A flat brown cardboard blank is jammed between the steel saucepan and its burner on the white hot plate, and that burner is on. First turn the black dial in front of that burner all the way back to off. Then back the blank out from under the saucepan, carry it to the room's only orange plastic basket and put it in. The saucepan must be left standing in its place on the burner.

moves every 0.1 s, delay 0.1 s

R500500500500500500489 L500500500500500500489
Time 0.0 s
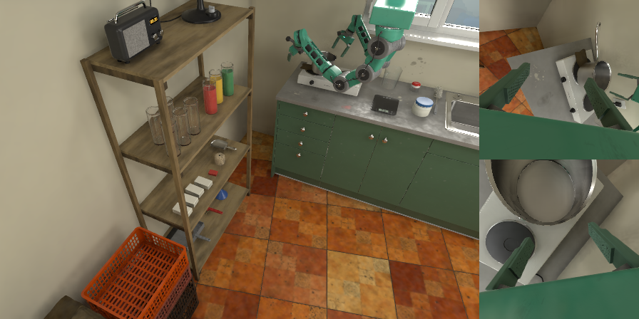C543 R683773838465593504456480588104e729747750 L593746770503577564579459545104e651740670

R495492499503504500500 L500498487502497498500
R486480497507510499478 L499496466506493496479
R478474494510514499500 L499495450508490495500
R473475494511514500474 L499494447508489494474
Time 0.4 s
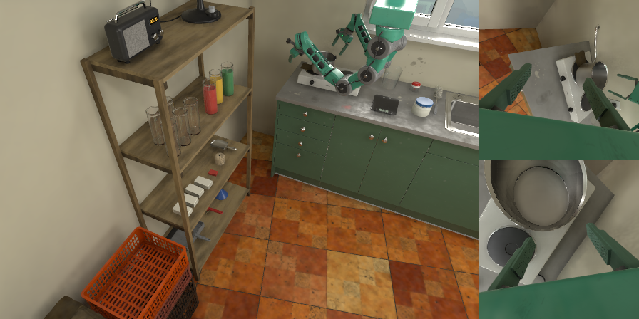C543 R679767837466593513464474590093e730747748 L592745761502573568575454548094e654742665

R469477495512514501500 L499493448508489494500
R467480495513514502480 L498493448508489494481
R466484494514513502500 L498494449508490494500
R464488493514512501484 L498493448509489494485
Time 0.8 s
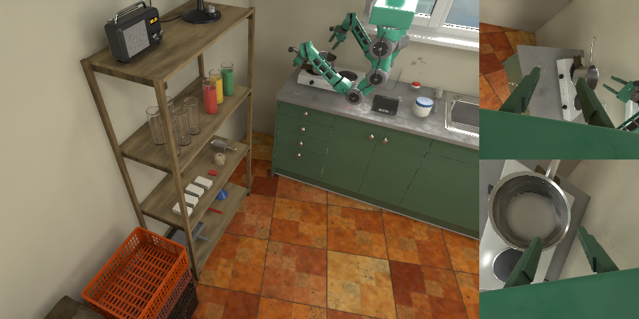C543 R666758834470588537484457589061e733748744 L592742739495564577562442553062e665748651

R463493490515511501500 L498493448509489494500
R463497488516511502483 L498493448508489494483
R463502485515511502500 L498494447508489494500
R463507483515511501482 L497493447509489494484
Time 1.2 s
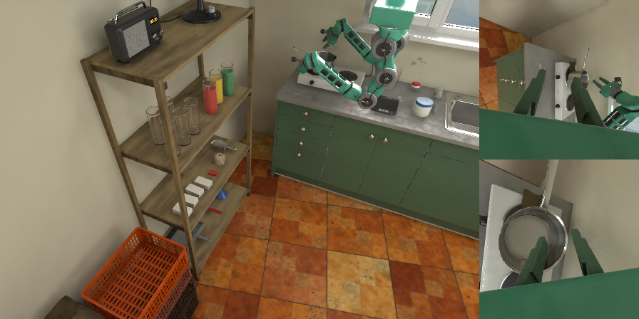C543 R650756829477577560499438579041e736749745 L592739716487555583548430554042e679749643

R466513481514512501500 L497494448508490494500
R469518479513513502500 L497494447508490494500
R474523478512514502500 L497494447508489495500
R478528477510515503500 L497494446508489494500
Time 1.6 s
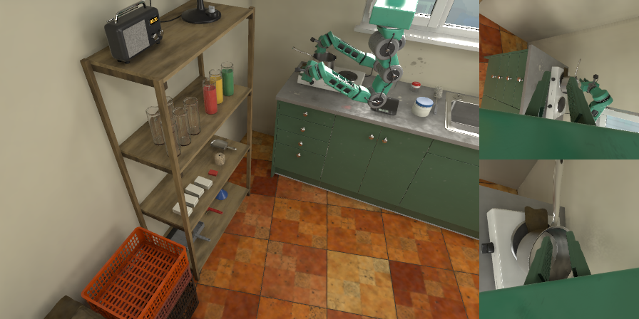C543 R635763820490561579515423562027e730750750 L591736691476544587531419550030e691748645

R483531477509516503500 L497494446508489494500
R487533478507516504500 L496494446508489494500
R491536477506516505500 L496494446509490494500
R493538476505517505500 L497494446509490494500
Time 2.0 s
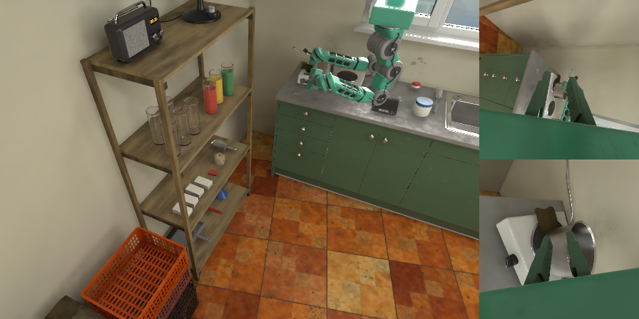C543 R629777810507551586533418547027e719751750 L590733668466536587517411543030e691747649

R496540474505518505500 L496494445508489494500
R498542474504518506500 L496494445508489494500
R500544473503518506500 L496494444508489494500
R501544472503518506500 L497495444508489494500
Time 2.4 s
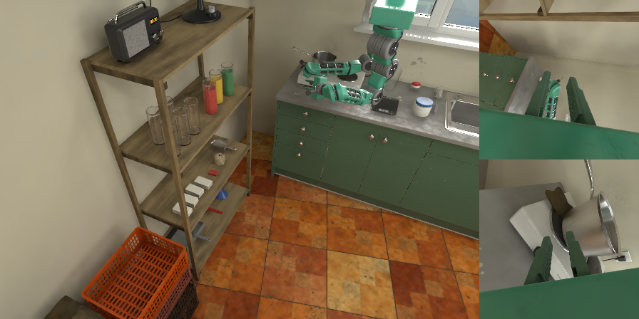C543 R628793800523547585549419532027e709749749 L590730647456529585504406534030e687747649

R502537476502514506500 L496494444508489494500
R503527482501510504500 L496495444509489494500
R503518488500507503500 L497495451507491495500
R500510493500504502500 L498497465505493496500
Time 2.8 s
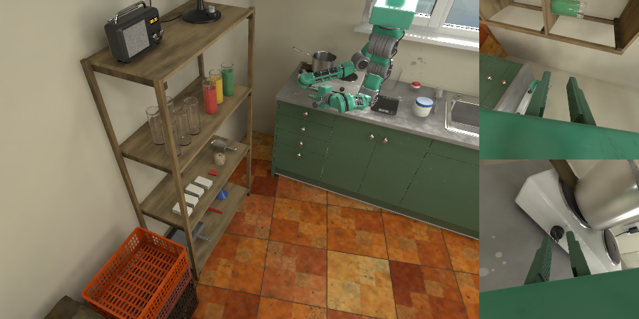C543 R630807790536546581560422518027e695745747 L589728622444522580491403521030e678747642

R500506497500502501500 L498498477503495497500
R500504498 L499499486502497499500
R500503499499501500500 L499500492
L499500496501499500500
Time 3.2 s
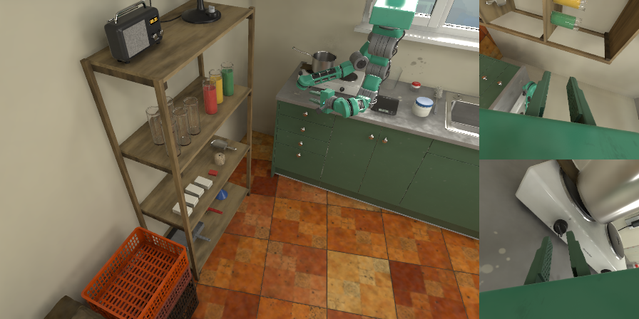C543 R630809789538546580561422517027e693745746 L588727615441521578488402517030e676747639

R500500500
hold
hold
hold
R507508510501500501500
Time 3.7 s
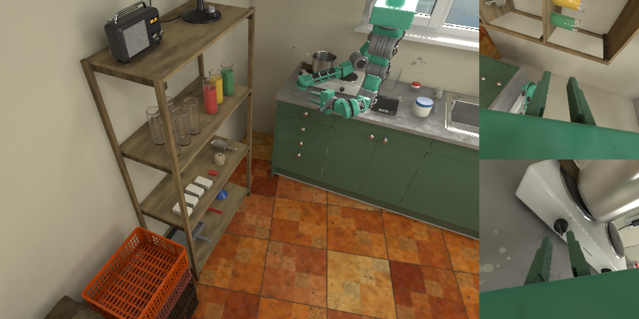C543 R630809789538547580561422517027e693744746 L588727614440520577488402516030e676747639

R513515520501501502500
R516516522 L501501500
R509511517
R505507509500500501500
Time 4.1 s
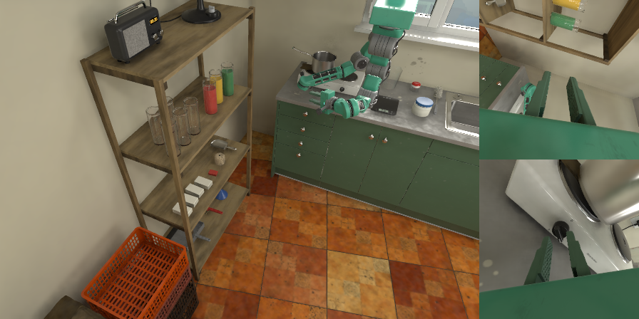C543 R634814796538547580562423515027e696746749 L588727614440520577488402516030e676747639

hold
hold
R500500500500500500474
hold
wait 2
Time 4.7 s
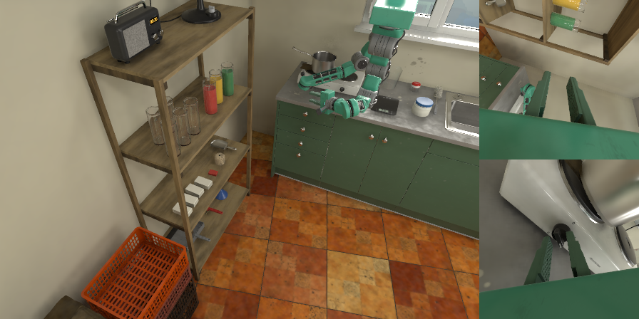C543 R635816798538547580563424515027e697746749 L588727614440520577488402516030e676747639

hold
hold
R500500500
hold
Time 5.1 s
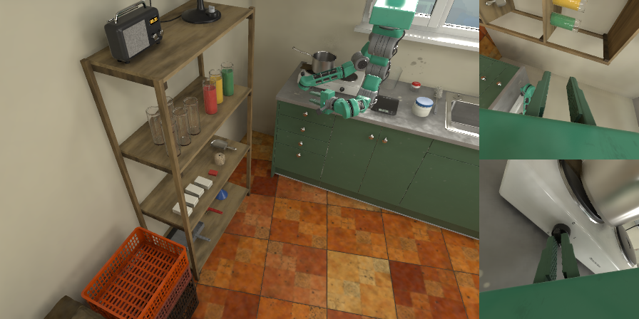C543 R635816798538547580563424515010e697746749 L588727614440520577488402516030e676747639

hold
hold
R500500500499498497500
R500500500492490483500
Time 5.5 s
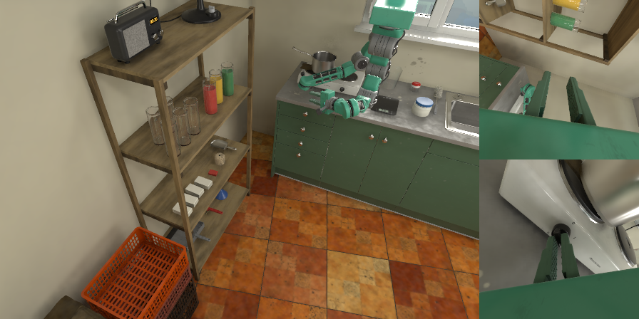C543 R635816798538547580562423515010e697746749 L588727614440520577488402516030e676747639

R500500500484481468500
R500500500480476461500
R499500500479475459500
R499501500479475459500
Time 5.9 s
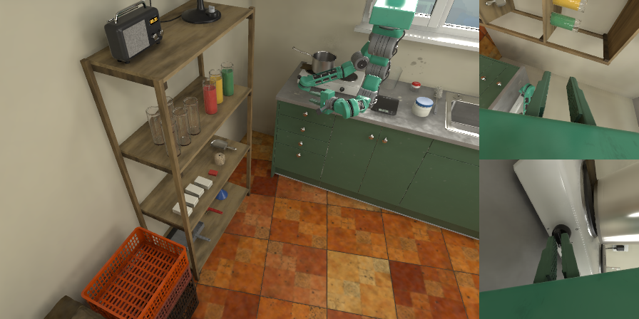C543 R635815798539546580523411540010e696746749 L588727614440520577488402516030e676747639

R499501500479475460500
R500502501479475459500
R500502501479476459500
R501502501479476459500
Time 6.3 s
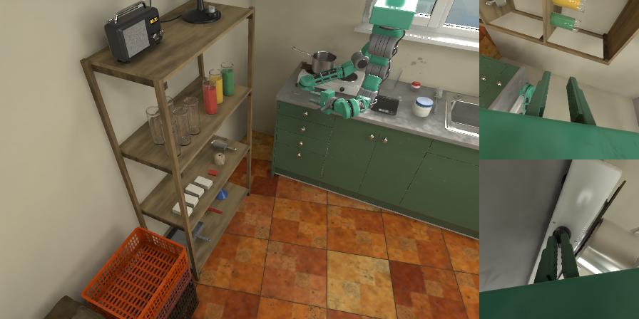C543 R635815797538546580454434560009e696745749 L588727614440520577488402516030e676747639

R501503502479476460500
R501503502483480468500
R502503502488486476500
R502503502493492487500
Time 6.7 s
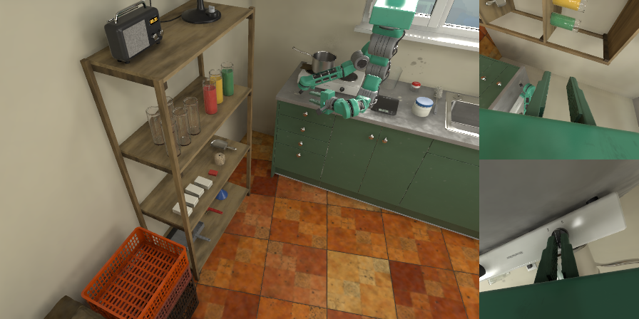C543 R634815797538547580412493546009e695744749 L588727614440520577488402516030e676747639

hold
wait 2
R502502501499499499519
R501502501
R501502500
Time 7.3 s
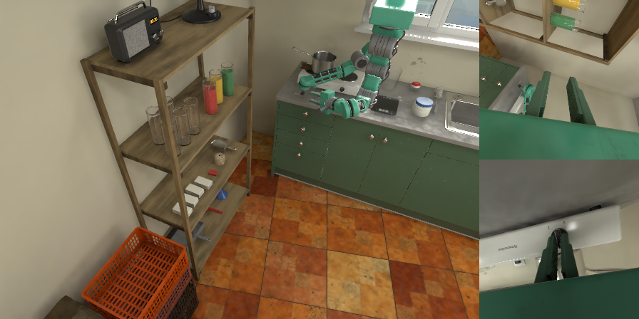C543 R634815797538547580409501543009e696744749 L588727614440520577488402516030e676747639

R500501499
R499499496
R496495491499500500525
R490487479498500502500
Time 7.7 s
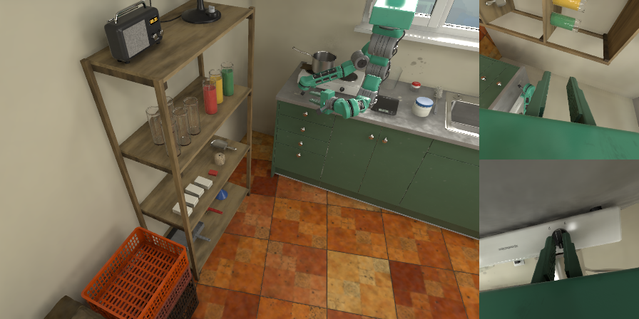C543 R634815796538547580409502542023e695744748 L588727614440520577488402516030e676747639

R485479468496500505512e503500493
R482474461493499507500e506501492
R482471459491499509500e507501493
R482471459490500510500
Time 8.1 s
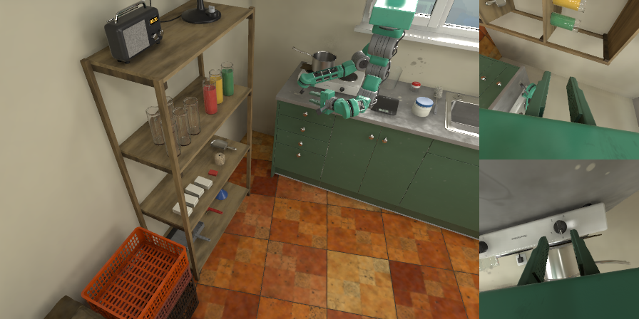C543 R628805782533556576409498541039e698744745 L588727614440520577488402516030e676747639

R482470459489500510506 L500500500
R481469458488499510500
R481469458488499511504
R481470458488500511500
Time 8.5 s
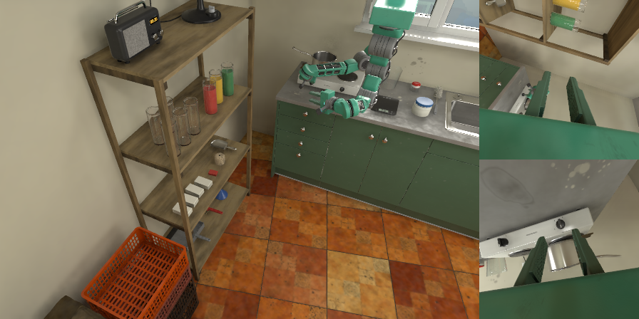C543 R621794766523570567409491541045e699743743 L588727614440520577488402516030e676747639

R480468457488500511503
R480468457489499511500
R481469457489499511503
R481468457488499511500
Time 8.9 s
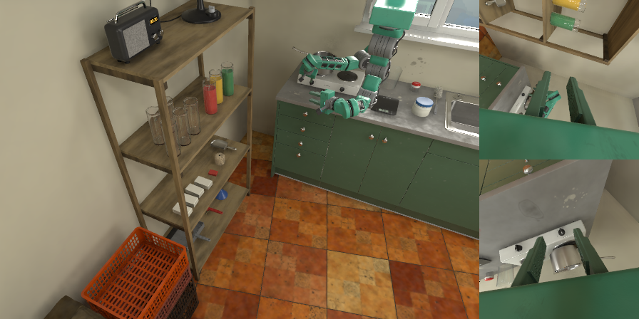C543 R612779746508585553411483542052e696739739 L588727614440520577488402516030e676747639

R480467457488499511503
R480467458488499511500
R480467457488499511500
R480466457488499511500
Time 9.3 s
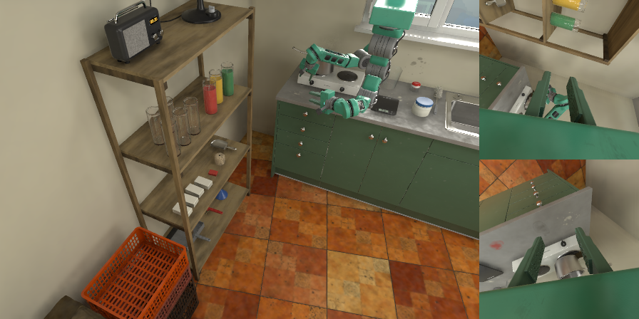C543 R604765727493593537413476544057e692736735 L588727614440520577488402516030e676747639

R480466456488499511500
R481466456488499511500
R481466457488499511500
R480465456488499512500
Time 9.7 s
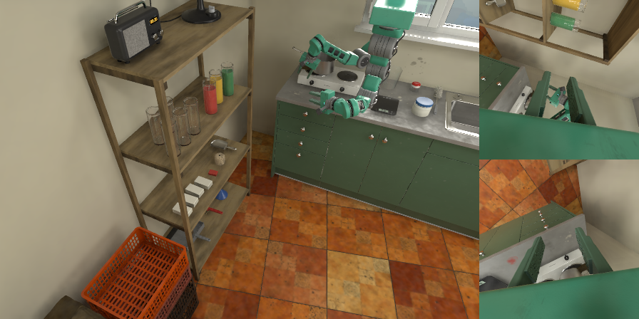C543 R597752711480595522417471547057e688733731 L588727614440520577488402516030e676747639

R480464456488498512500
R480464456488498511500
R481464457488499511500
R481465457488499512500
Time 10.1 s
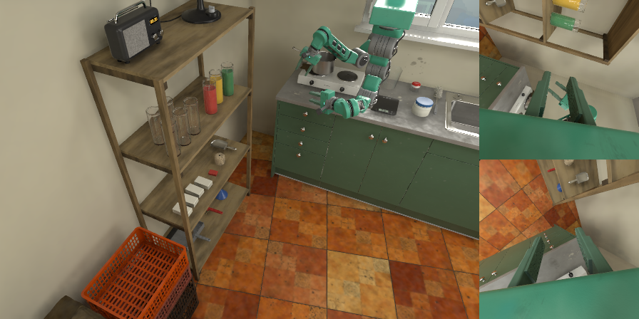C543 R589737692464593505421466551057e682729725 L588727614440520577488402516030e676747639

R481464456488499512500
R480464458488499511500
R480462457488498512500
R481463457489498512500
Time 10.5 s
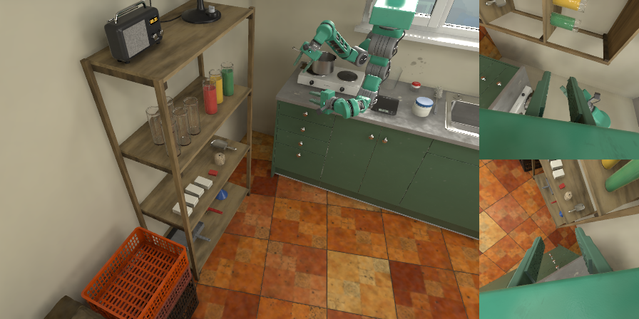C543 R581721673449586489426463556057e678723719 L588727614440520577488402516030e676747639

R481462456488499512500
R481463458488499512500
R482465461489499511500
R489478474493499507500
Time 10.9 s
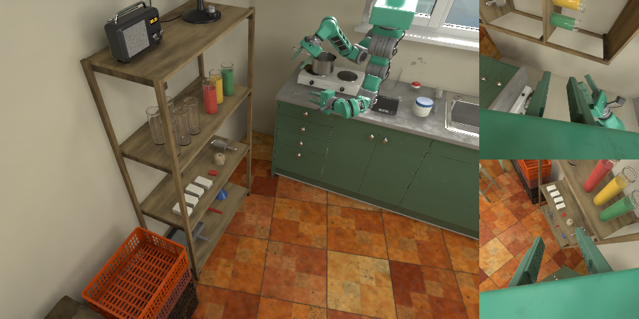C543 R573705655437573474431462561057e675717713 L588727614440520577488402516030e676747639

R496492492
hold
hold
hold
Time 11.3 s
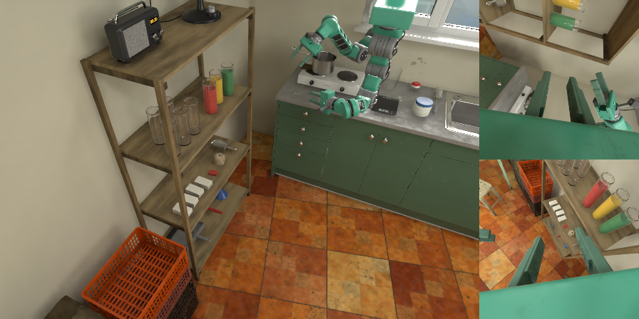C543 R570699648433567469433462563057e674714711 L588727614440520577488402516030e676747639

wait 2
R499501501
hold
R500501500
hold
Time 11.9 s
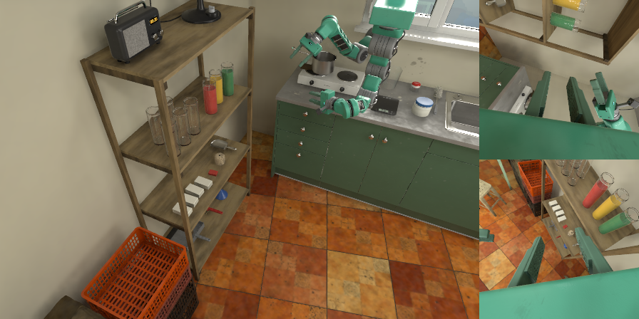C543 R570700648433567469433461563057e674714711 L588727614440520577488402516030e676747639

hold
B500500498
B500499493
B500498486
B500496478
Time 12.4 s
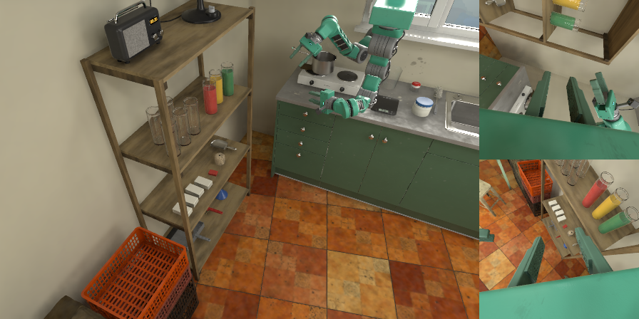C543 R570700650432567470434461564057e675714712 L587727616441520578488402517030e675747640

B500495470
B500494463
B501493456
B501491449
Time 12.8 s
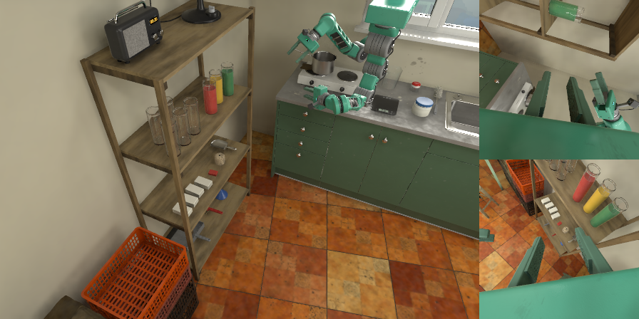C543 R567700663430567476439461569057e677714715 L582727627448520583489402517030e671747644

B501490443
B502489438
B503488433
B503487429
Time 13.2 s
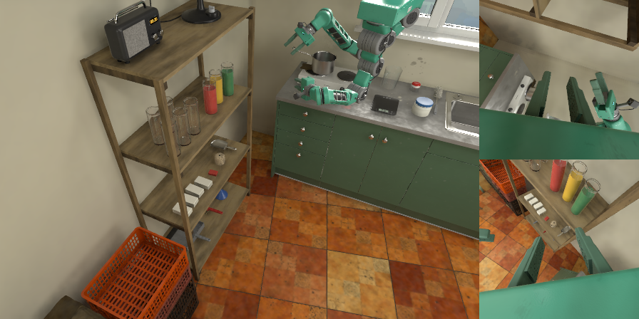C543 R565700694427567490453462580057e683714726 L573727657464520591493402519030e663747657

B504486424
B505486421
B507486418
B508486417
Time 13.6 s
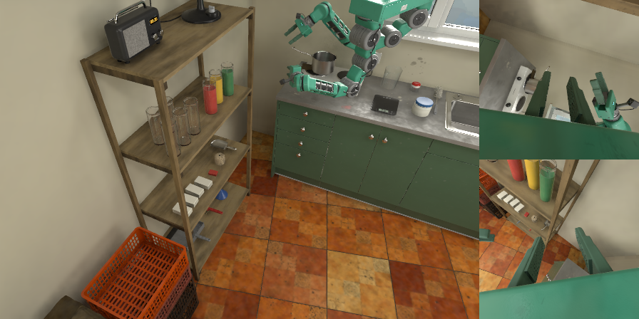C543 R569700727426567504470462587057e690714734 L569727689483520596497402520030e657747670

B509486416
B509486417
B509486416
B508486418
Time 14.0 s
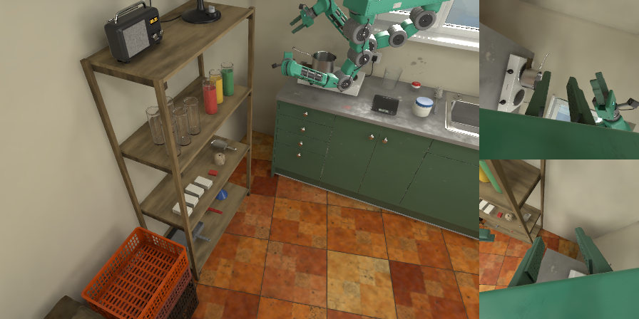C543 R583700774430567525496462592057e703714747 L573727737511520597503402520030e652747696

B508487420
B508487423
B508488426
B508488429
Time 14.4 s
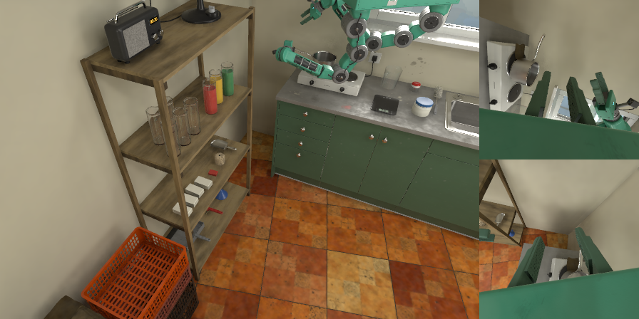C543 R605700808438567541518462591057e715714753 L586727775534520592507402519030e654747716

B507489435
B507490439
B506491444
B506493451
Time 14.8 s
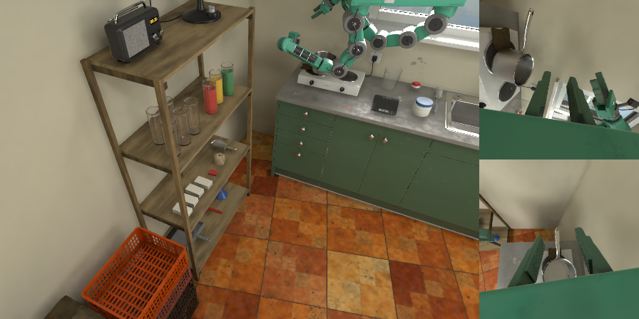C543 R626700829446567551533462586057e723714756 L602727799549520585510402518030e657747728

B505494458
B504494465
B503495472
B502497480
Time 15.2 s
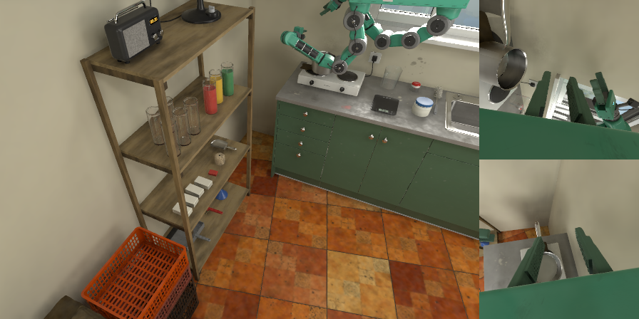C543 R644700842453567557544462581057e731714757 L616727817560520577513402516030e661747738

B501498488
B501499495
hold
hold
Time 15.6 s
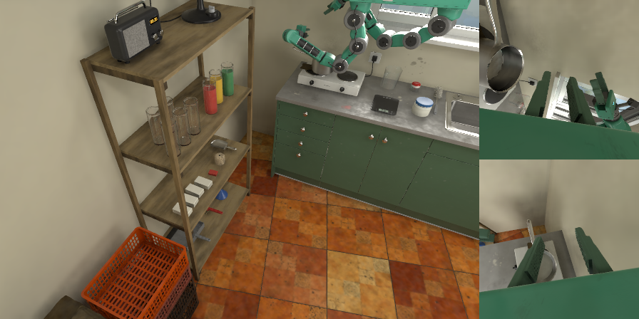C543 R650700846456567559548461579057e733714757 L621727821563520575513402515030e663747741

hold
hold
hold
R500501500 L500501500
R500505500e500505500 L500505500e500505500
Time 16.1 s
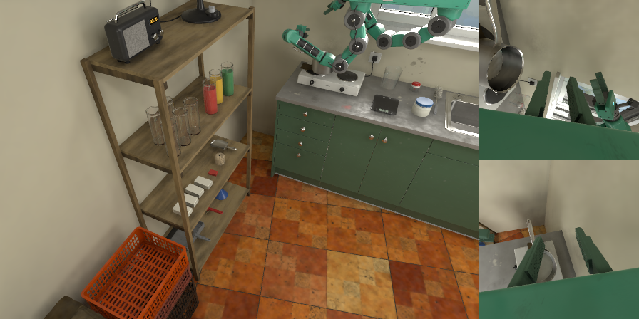C543 R650700846456567559548461579057e733714757 L621727821563520575513402515030e663747741

R500510500e500510500 L500510500e500510500
R500516500e500515500 L500515500e500516500
R500519500e500519500 L500519500e500519500
R500524500e501523499 L500524500e501521500
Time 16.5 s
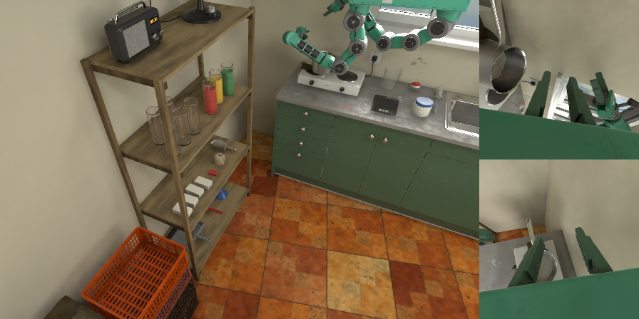C543 R650705846456567559548461579057e733721757 L621732821563520575513402515030e663753741

R500525500e501524499 L500526500e502521499
R500524500e501523499 L500524500e501521500
R500522500e500521500 L500521500e500521500
R500519500e500520500 L500520500e500521500
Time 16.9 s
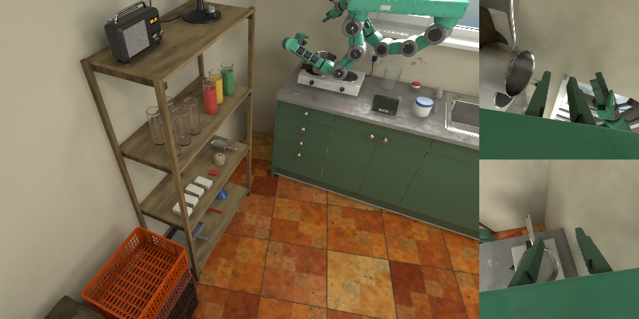C543 R650714846456567559548461579057e734728757 L621742821563520575513402515030e664760741

R500521500e500521500 L500521500e500521500
R500521500e500521500 L500521500e500521500
R500521500e500521500 L500520500e500521500
R500520500e500520500 L500520500e500521500
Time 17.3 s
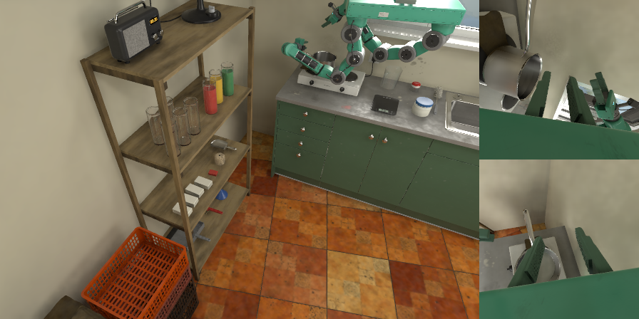C543 R650724846456567559548461579057e734739757 L621752821563520575513402515030e664771741

R500522500e500521500 L500521500e500521500
R500520500e500521500 L500520500e500521500
R500520500e500521500 L500520500e500521500
R500521500e500521500 L500521500e500521500
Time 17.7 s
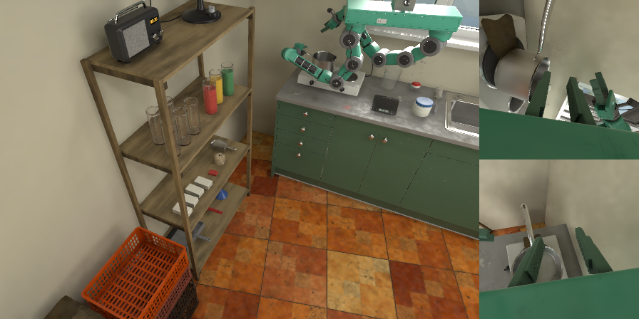C543 R650732846456567559548461579057e734746757 L621759821563520575513402515030e664777741

R500522500e500521500 L500522500e500521500
R500520500e500521500 L500521500e500521500
R500520500e500521500 L500520500e500521500
R500521500e500521500 L500520500e500521500
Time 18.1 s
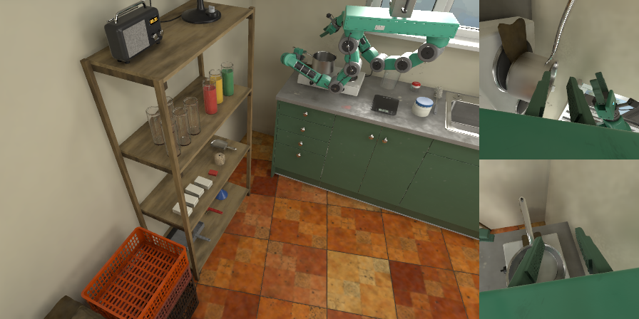C543 R650741846456567559548461579057e734755757 L621768821563520575513402515030e664787741

R500521500e500520500 L500520500e500521500
R500520500e500520500 L500520500e500520500
R500519500e500520500 L500520500e500520500
R500517500e499519501 L500518500e499520500
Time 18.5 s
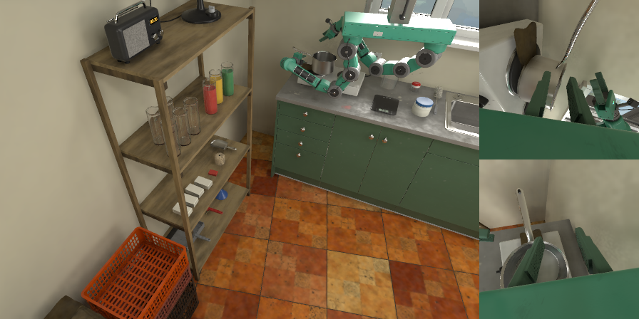C543 R650751846456567559548461579057e734766757 L621778821563520575513402515030e664797741

R500512500e498515502 L500512500e498518501
R500507500e499509501 L500506500e499511501
R500502500
hold
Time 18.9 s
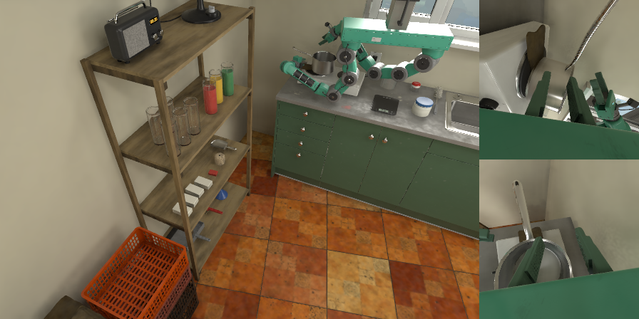C543 R650755846456567559548461579057e733770758 L621782821563520575513402515030e663802741

hold
hold
L500501500
R490499499 L498495506501502498495
R469497498502500501500 L494484519504507495500
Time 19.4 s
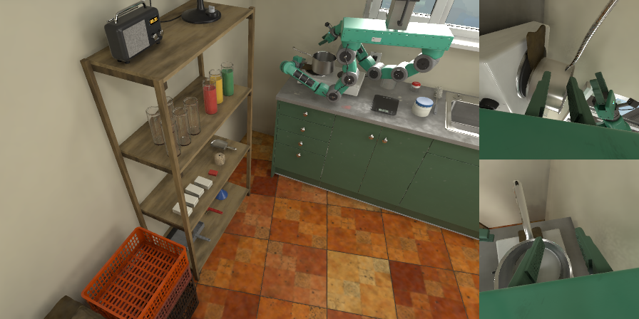C543 R650755846456567559548461579057e733770757 L621783821563520575513402515030e663802741

R453499497503499502500 L491483527506510494492
R452508496503499502500 L491499525506509495500
R458518496503500501500 L495516519505507495500
R461525495503500501500 L497525515504506495500
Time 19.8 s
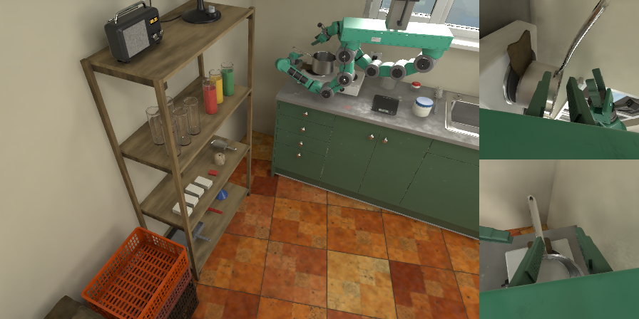C543 R634756845454565561548460578057e726764756 L617778830573511568508401507026e652801747

R465524496503499502500 L495530514503505496500
R475522498 L495537513502504497500
R486519499 L497540510502503498500
R493514500 L499534507502502499500
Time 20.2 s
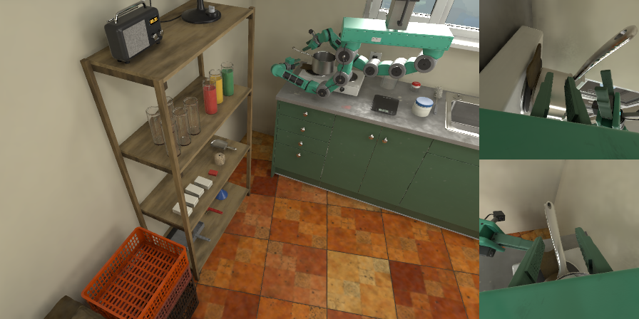C543 R620766843453562563548458577057e722761753 L616791837579503562502400502022e648801751

R496507500 L499523504501501499500
R497503500 L498514502
R499502500 L499508501
L500504501
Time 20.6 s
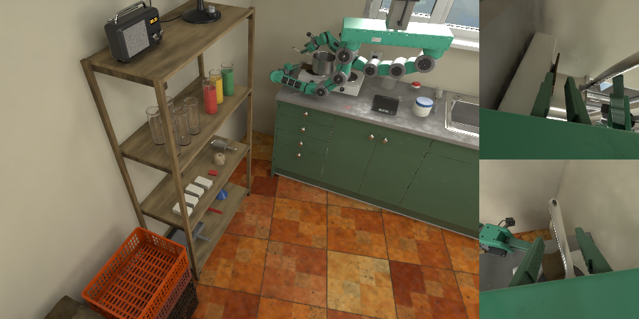C543 R617770843453562563548458577057e721761753 L615802839580500560500400500022e646801752

R500501500 L500502501
hold
hold
hold
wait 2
